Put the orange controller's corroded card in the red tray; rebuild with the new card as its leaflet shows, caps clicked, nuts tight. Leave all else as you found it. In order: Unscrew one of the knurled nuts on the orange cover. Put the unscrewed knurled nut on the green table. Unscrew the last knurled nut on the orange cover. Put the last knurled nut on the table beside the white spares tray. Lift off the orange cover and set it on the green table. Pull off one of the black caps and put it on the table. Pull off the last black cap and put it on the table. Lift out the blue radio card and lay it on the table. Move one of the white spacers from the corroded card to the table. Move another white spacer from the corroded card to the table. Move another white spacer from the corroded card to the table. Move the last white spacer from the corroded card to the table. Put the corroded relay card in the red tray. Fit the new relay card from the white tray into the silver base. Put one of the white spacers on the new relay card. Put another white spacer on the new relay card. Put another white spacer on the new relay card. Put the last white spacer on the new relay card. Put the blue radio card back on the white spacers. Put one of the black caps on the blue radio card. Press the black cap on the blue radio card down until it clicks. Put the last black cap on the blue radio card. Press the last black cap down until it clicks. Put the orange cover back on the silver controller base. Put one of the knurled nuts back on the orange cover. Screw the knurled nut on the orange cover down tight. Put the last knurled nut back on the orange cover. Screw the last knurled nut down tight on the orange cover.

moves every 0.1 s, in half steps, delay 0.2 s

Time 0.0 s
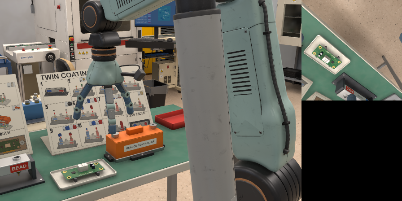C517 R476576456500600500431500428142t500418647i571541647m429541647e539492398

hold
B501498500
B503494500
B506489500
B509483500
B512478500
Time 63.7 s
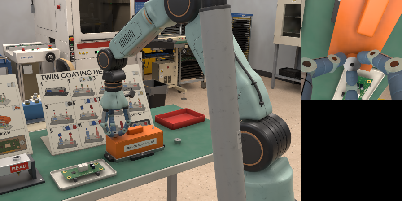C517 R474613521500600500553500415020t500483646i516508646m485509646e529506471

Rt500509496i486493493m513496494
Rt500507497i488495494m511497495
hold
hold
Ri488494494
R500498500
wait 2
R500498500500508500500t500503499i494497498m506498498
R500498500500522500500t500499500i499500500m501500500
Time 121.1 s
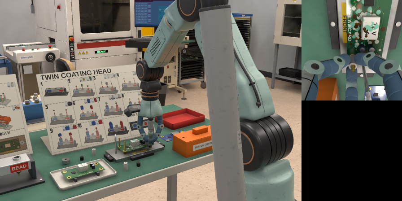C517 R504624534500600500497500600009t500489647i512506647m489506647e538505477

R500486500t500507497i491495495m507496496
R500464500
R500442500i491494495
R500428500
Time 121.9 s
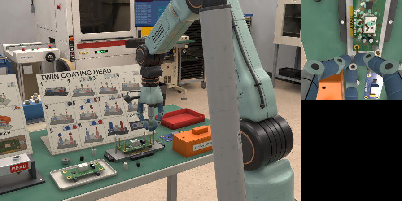C517 R504613526500600500497500600007t500490647i511506647m489506646e543499466

R502576438t500507496i490494494m508496495
R502558476t500508496i489493494m509495495
R500538496t500509495i488493493m510495494
R500524500t500507497i491494495m507496497
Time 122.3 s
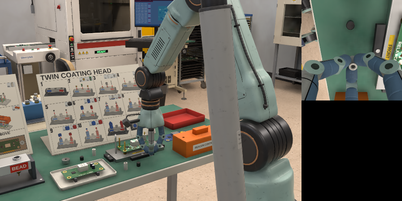C517 R505628512501600500497500600007t500490646i511506647m489506646e540500466

R500512500t500506497m506497497
hold
Rm507496496
hold
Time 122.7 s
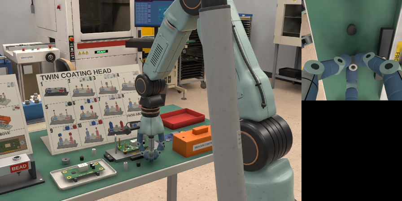C517 R505631512501600500497500600007t500490646i511506647m489506646e538501468

Rt500505497i493495496m506497497
R500500500t500502499i497498498m503499499
Rt500499500i501500500m499500500
Rt500498500i502501500m498501500
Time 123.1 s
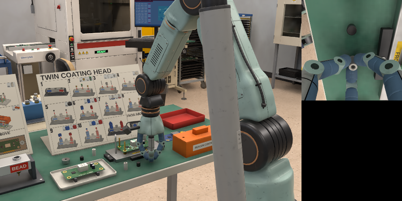C517 R505631512500600500497500600008t500490646i511506647m489506646e538501468

Rt500496500i503502500m496502500
Rt500491500i505503500m493504500
Rt500493500m495503501
Rm499501501
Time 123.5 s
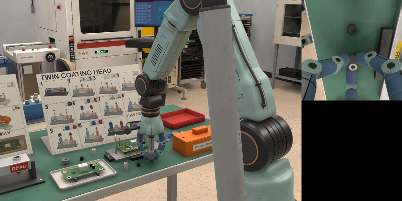C517 R505631512501600500497500600016t500485647i514508647m485508646e538501468

R500498500i501501500
R500480500m501500500
R500456500
R498438516
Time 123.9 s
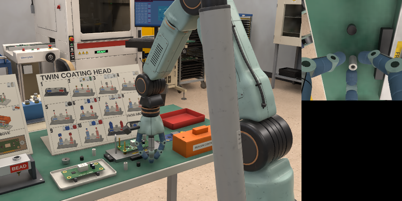C517 R505629512500600500497500600022t500481647i517510647m484509647e539500467

R492432542
R488438562
R486446574
R486456580500500500500
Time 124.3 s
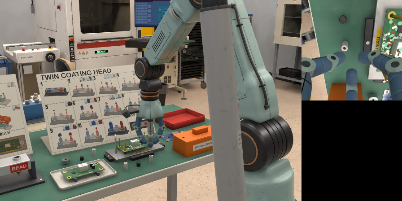C517 R503616519500600500496500600023t500481647i517510647m483510647e543498464

R484466586
R486496580
R488528568
R492552542
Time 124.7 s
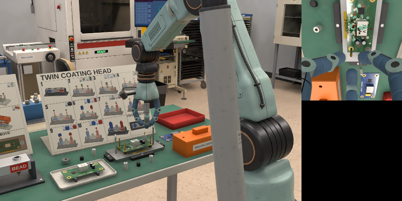C517 R500609537500600500496500600023t500481647i517510647m483510647e539503473

R496564518
R498560502
R500544498
R500524498
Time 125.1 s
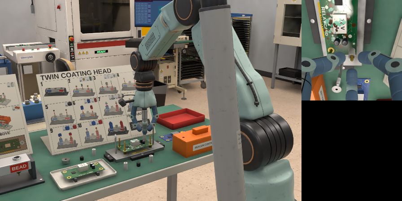C517 R499621543500600500496500600023t500481647i517510647m483510647e535509481

hold
hold
Rt500502500i497498500m502499500
Rt500505500i495497500m504497500
